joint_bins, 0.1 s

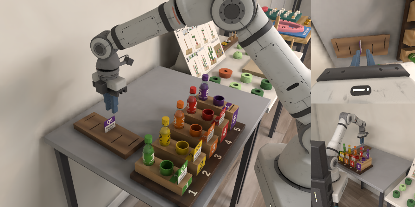R joints 14 38 80 0 63 -70, 661 -155 898, -1 -1 -100, -83 56 0, 18. Torso joints 399. Base. Camera 471 610 1417, 5 -84 -54, -100 -6 1

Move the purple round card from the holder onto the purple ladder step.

128 130 127 128 126 128 42 128 128 128 128
